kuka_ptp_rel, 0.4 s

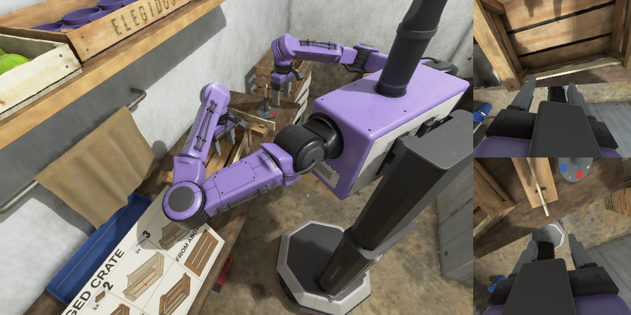R joints 79 16 109 96 -48 -137 109, 456 3 1055, 0 0 -100, 32 -95 0, 64. L joints 169 98 20 135 -44 -127 107, 352 332 1041, 0 0 -100, 33 -94 0, 64. Torso joints 801. Base. Camera -214 529 1628, 62 -26 -74, -48 -87 -10

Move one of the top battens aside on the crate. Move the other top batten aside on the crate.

R: PTP_REL {A1 0.06, A2 0.13, A3 -0.02, A4 0.29, A5 0.08, A6 0.03, A7 0.16}
L: PTP_REL {A1 -0.20, A2 0.30, A3 0.38, A4 0.22, A5 0.20, A6 -0.47, A7 0.38}
SET_base({forward 61.5, left 6.4, turn_left 12.35})
